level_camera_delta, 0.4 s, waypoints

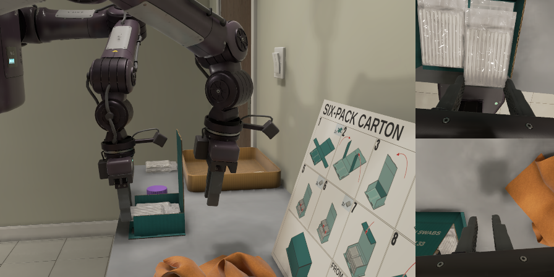R 4 264 795, -16 98 15, 14 17 -98, 21. L -178 325 891, 7 100 1, 14 0 -99, 56. Base. Camera 373, 0 19 98, 100 2 0

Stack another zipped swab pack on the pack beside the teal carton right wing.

R500500500 L501517499500501499515 B500500500
